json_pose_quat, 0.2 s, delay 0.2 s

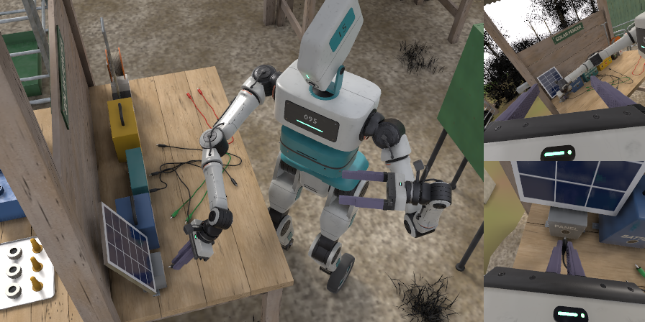R 699 -167 61, 46 -40 -79, -66 -76 0, 12. L 377 236 424, 38 -92 -11, -89 -33 -32, 128. Base. Camera 1308 515 1592, -54 -37 -75, -56 83 0
{"right": {"position": [0.699, -0.167, 0.061], "rotation": [0.112, 0.887, -0.331, 0.302], "gripper": 0.012}, "left": {"position": [0.377, 0.236, 0.424], "rotation": [0.276, 0.544, -0.508, 0.609], "gripper": 0.128}, "base": [0.000, 0.000, 0.000]}

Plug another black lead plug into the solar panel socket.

{"right": {"position": [0.702, -0.170, 0.055], "gripper": 0.000}}
